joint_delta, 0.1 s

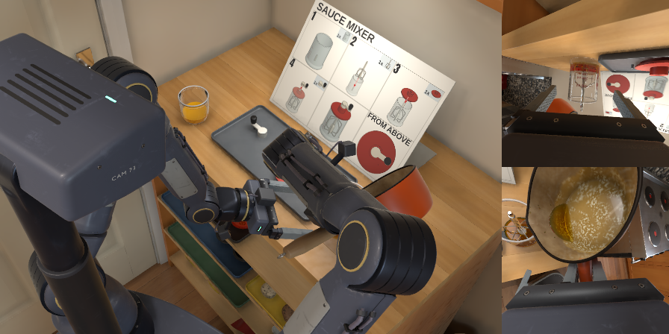R joints -15 24 23 107 -58 89 -105, 414 -184 192, 18 -59 -79, -33 -79 52, 21. L joints -24 42 -9 128 -29 -48 -4, 473 -41 86, 63 -68 -37, 73 68 0, 110. Torso joints 526. Base. Camera -186 -328 1065, 55 34 -76, 53 -85 0

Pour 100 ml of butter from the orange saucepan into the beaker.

R495498501502495503507479 L500501500500500499500500 B500500500
